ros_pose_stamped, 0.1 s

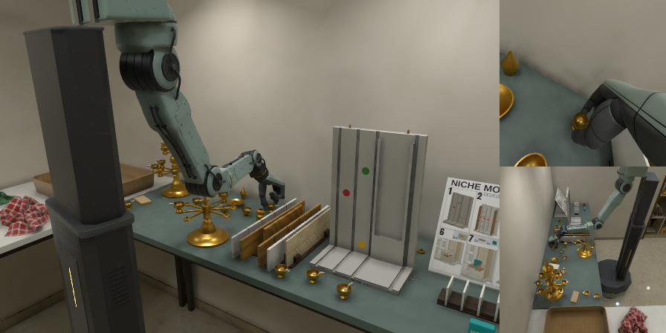R 705 229 833, 0 0 -100, 100 0 0, 20, tips 19 29 149, 20 83 150, 8 53 90, -14 49 80. Base. Camera -402 -903 1484, 63 72 -29, 74 -67 -3
pose: {position: {x: 0.7049, y: 0.2293, z: 0.8332}, orientation: {x: 0.706, y: 0.708, z: 0.001, w: 0.001}}
gripper: {position: 0.0195}
thumb: {thumb_x: 0.0195, thumb_y: 0.0293, thumb_z: 0.1491}
index: {index_x: 0.0199, index_y: 0.0830, index_z: 0.1502}
middle: {middle_x: 0.0083, middle_y: 0.0529, middle_z: 0.0896}
ring: {ring_x: -0.0137, ring_y: 0.0485, ring_z: 0.0795}
base: {forward: 0.0000, left: 0.0000, turn_left: 0.000}

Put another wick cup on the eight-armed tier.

pose: {position: {x: 0.7049, y: 0.2293, z: 0.8331}, orientation: {x: 0.706, y: 0.708, z: 0.001, w: 0.001}}
gripper: {position: 0.0028}
thumb: {thumb_x: 0.0205, thumb_y: 0.0402, thumb_z: 0.1463}
index: {index_x: 0.0210, index_y: 0.0740, index_z: 0.1477}
middle: {middle_x: 0.0083, middle_y: 0.0518, middle_z: 0.0860}
ring: {ring_x: -0.0137, ring_y: 0.0485, ring_z: 0.0760}
